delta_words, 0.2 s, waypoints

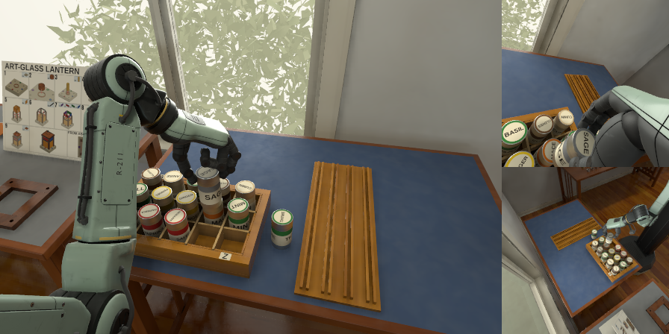R -103 420 526, 0 100 0, 92 0 40, 42, tips 19 25 148, 31 85 150, 9 87 150, -14 51 67. Base. Camera 622, -2 61 79, 100 3 0

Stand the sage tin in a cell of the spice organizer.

R right 1 down 1 away 1 tipaway 0 close 14t501511498i499493499m500496499r500499501 B468500500
